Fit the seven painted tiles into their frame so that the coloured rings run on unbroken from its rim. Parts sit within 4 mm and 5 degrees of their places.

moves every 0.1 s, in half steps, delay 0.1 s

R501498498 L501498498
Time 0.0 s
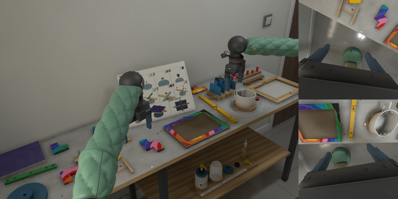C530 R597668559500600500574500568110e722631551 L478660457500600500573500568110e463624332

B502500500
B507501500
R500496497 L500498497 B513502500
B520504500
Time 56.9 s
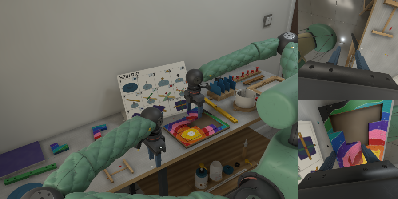C530 R547710559500600500552500414078e668625580 L492699459500600500449500586045e429633351

R501522498
hold
hold
hold
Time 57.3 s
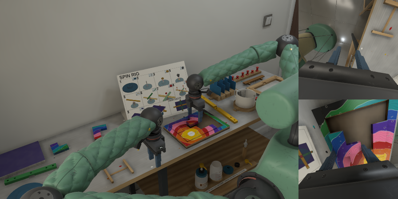C530 R547714559501600500550500414078e668627580 L492699459500600500449500586045e429633351

hold
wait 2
R500498497
hold
hold
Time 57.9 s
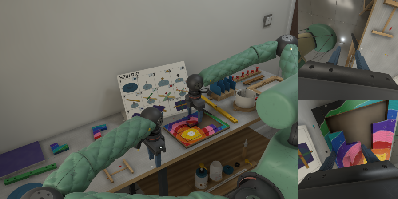C530 R547714559501600500551500414078e667627580 L492699459500600500449500586045e429633351

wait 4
R501498498
R501502498
R501504498
R501508498
R501510498e488502503
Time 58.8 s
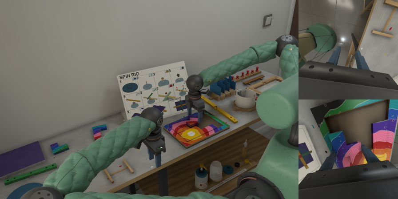C530 R547715559501600500551500414078e667627580 L492699459500600500449500586045e429633351

R501512498e488502503
R498512499e485504504
R496512499e481508506
R496508499e484506505
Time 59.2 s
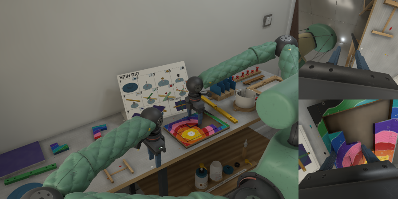C530 R547718559501600500551500414078e666627581 L492699459500600500449500586045e429633351

hold
hold
R501496498500500500510
R501496498500500500508
hold
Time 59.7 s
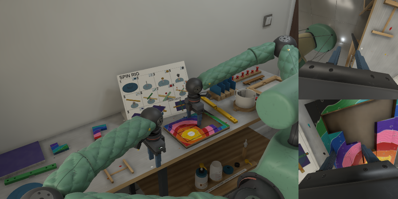C530 R546719559501600500551500414078e665628581 L492699459500600500449500586045e429633351

hold
R500494500
R500476500
R497454498500500500509
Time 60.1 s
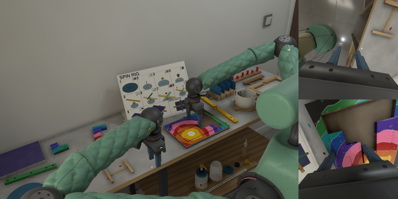C530 R546719559501600500551500414086e665627581 L492699459500600500449500586045e429633351

R479434495500498500500e479474495
R453428490500494500500e450466493
R412446485500484500500e405468498
R382476478500476500500e370480501
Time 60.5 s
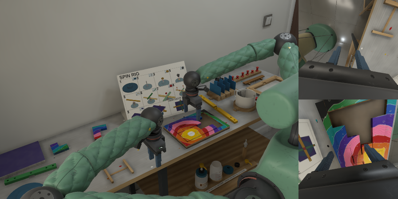C530 R539706558500600500553500415095e657621579 L492699459500600500449500586045e429633351

R366496476500468500500e351492500
R359500476500462500500e345502495
R357498475499458502500e347512489
R359496476500458503500e350518485
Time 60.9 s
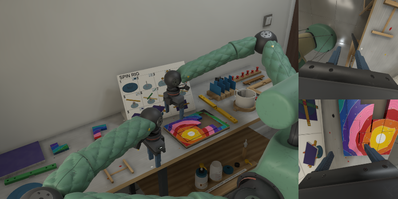C530 R512705554501600500571499430095e628619578 L491699459500600500449500586045e429633351

R359498476500458503500e352524479
R358498481500458503500e354528473
R357498485502458501500
R357498489502458501500
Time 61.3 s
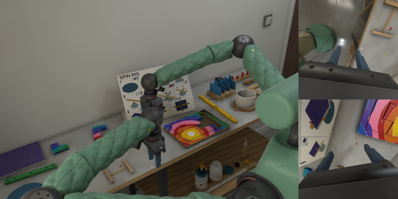C530 R482705549501600499589499454095e600623572 L492699459500600500449500586045e429632351

R358500495500458503500
R360498504500460503500
R360496512500458503500e362556438
R358498518502458501500e358558423
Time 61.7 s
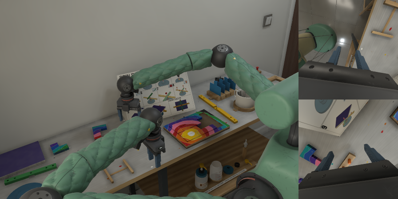C530 R453705549501600500598499482095e574632562 L492699459500600500449500586045e429632351

R363498524502458501500
R369498530500458503500
R391500534500460503500
R414508533502464501500
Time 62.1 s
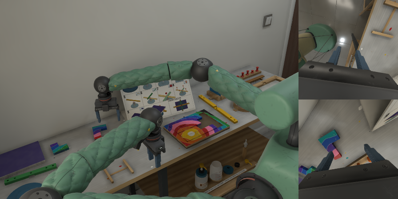C530 R424705553501600499599499511095e549643545 L491699459500600500449500586045e429632351

R447518525503472502500
R468530516503480502500
R491532513
R499528504
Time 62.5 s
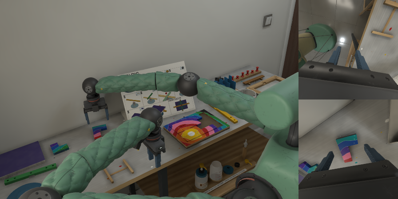C530 R413710557501600500596499529095e539652536 L492699459500600500449500586045e429632352

R505516504
hold
hold
hold
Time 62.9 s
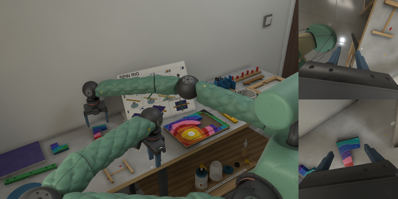C530 R413714558500600500596499529095e539653536 L492699459500600500449500586045e429632351

hold
R506512502
R508528503
R508538503
R507532500
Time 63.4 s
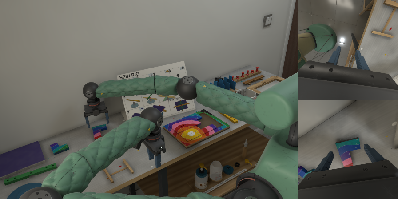C530 R413717558500600500596499529095e539655537 L492699459500600500449500586045e429632352

R506518499
hold
hold
R504496498499500502474
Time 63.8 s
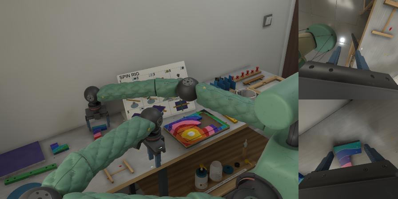C530 R414721559500600500596499529095e539656538 L492699459500600500449500586045e429632352

hold
R504496501500500500500
hold
R504496498
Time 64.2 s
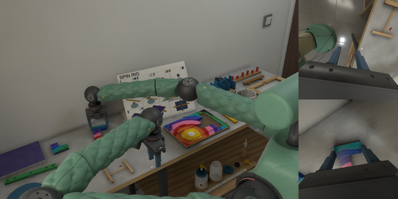C530 R414721559500600500596500529078e539656538 L492699459500600500449500586045e429632352

hold
R504496498500500500490
hold
hold
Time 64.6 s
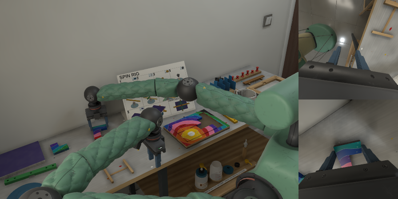C530 R414721558501600500596499529078e539657538 L492699459500600500449500586045e429632352

hold
R504476501
R507450500
R518418493
R536404484500502500500
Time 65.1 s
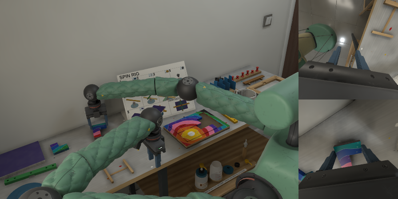C530 R414715558500600500596500529078e541652539 L491699459500600500449500586045e429632352

R565408476500508500500e552434538
R590424464499514502500
R612452455497522500500
R624478449498528499500
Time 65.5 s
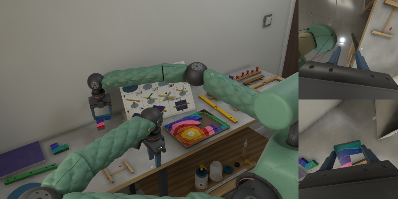C530 R427698553499600501597501523078e558635552 L492699459500600500449500586045e429632352

R631496447498532499500
R631498447498532499500e591466552
R633498451498532499500e591466545
R636496456498532499500e592468540
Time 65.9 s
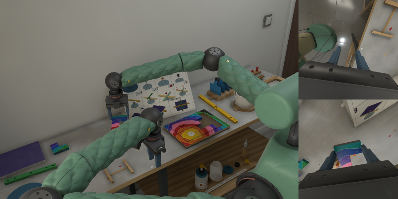C530 R453697542499600501600501501078e581625564 L492699459500600500449500586045e429632351

R640498464498532499500e598472539
R640498471498532499500
R639498480498532499500
R641500487498532499500
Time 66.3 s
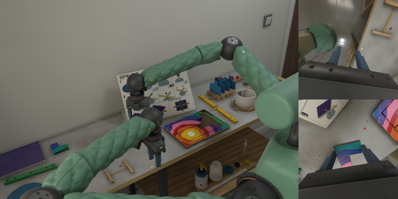C530 R480697535499600501598501479078e603618571 L492699459500600500449500586045e429632351

R644498493498532499500e612486527
R640498501498532499500e613488521
R642498510498534499500e620494519
R643500518500534497500e623506518
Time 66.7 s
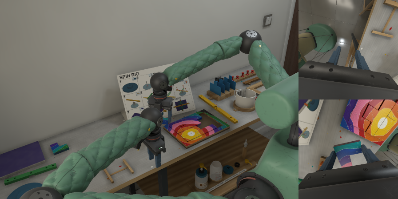C530 R508697534499600500591501458078e629614576 L492699459500600500449500586045e429633351

R642498527500532497500e631510514
R641498531498532499500e636518510
R637498536498532499500e640526506
R635498542500532500500e642534499
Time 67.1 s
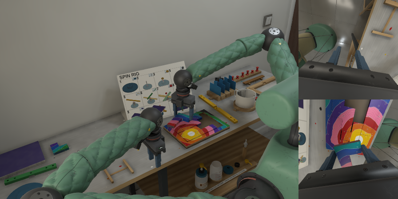C530 R536697539500600500579500438078e658617577 L492699459500600500449500586045e429633351

R631500544501532498500e641542494
R625498542501532498500e633548488
R611510534500532497500e615552488
R590522529498530499500e593552489
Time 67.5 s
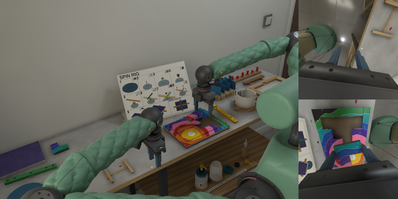C530 R562697548500600500563501422078e687626575 L492699459500600500449500586045e429633351

R560544519498522499500e555544496
R536560512501514498500e527550507
R516564505e503554517
R507556500500502500500e494546515
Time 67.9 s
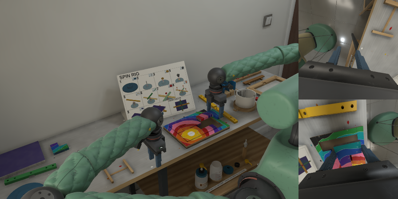C530 R573708552500600500552500414078e696637575 L492699459500600500449500586045e429633351

R501534498
hold
hold
hold
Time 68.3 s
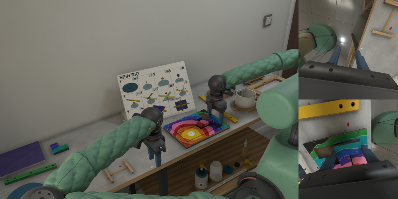C530 R574714552500600500551500414078e696640576 L492699460500600500449500586045e429633351

hold
R500498497
R498502496
R498504496
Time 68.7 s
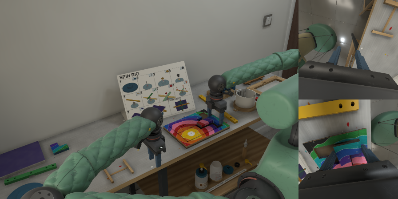C530 R573714552500600500551500414078e696640576 L492699459500600500449500586045e429633351

R500508497
R500510497
R500512497
R502510497
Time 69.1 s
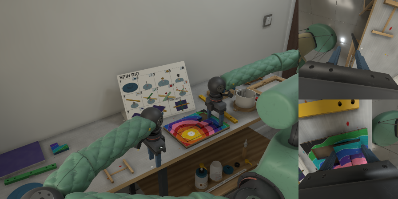C530 R573717552500600499551499414078e695641577 L492699459500600500449500586045e429633351

R504510495
hold
hold
R502498497500500500500
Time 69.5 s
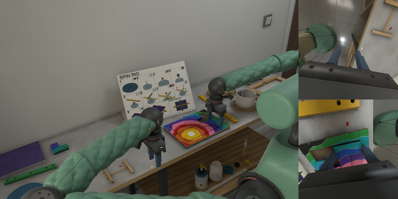C530 R573719551500600500551500414078e695641577 L492699459500600500449500586045e429633351

hold
R502498497500500500510
R501498496500500500507
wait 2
R500494500 L498498499500500500540
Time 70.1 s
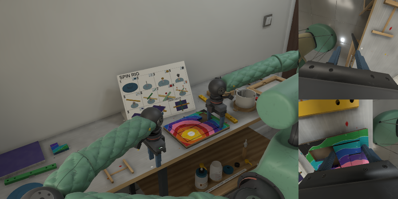C530 R574719551500600500551500414085e695642577 L492699459500600500449500586045e429633351

R500476500 L484498505500500500540
R502452497 L464498516500500500540
R510424490e507474490 L430498531500500500538e496512502
R521402478e517470483 L402498542e494514505
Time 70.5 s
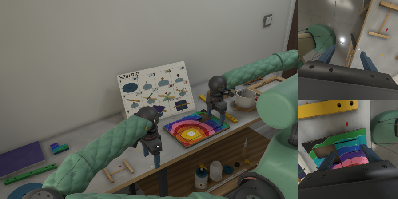C530 R574711551500600500551500414085e697639575 L485699463500600500449500586085e428634351

R542392459e537478477 L382500553e495516511
R562394442e550492472 L376502558e493516520
R572404436e553496472 L375500560e494512528
R566414440 L373496558e491510536
